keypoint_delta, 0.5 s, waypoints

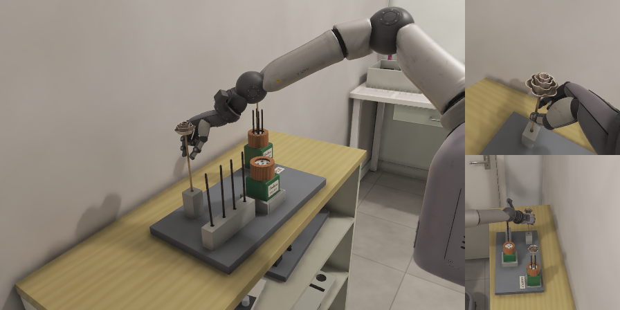R -116 362 779, -36 81 -46, -78 1 63, 3, tips 13 27 105, 13 51 105, 5 36 62, -8 34 56. Base. Camera 548, -2 43 90, 100 5 0

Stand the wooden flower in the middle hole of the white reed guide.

R502500502503500496496500502t500500500i500500500m500500500r500501499 B499500500
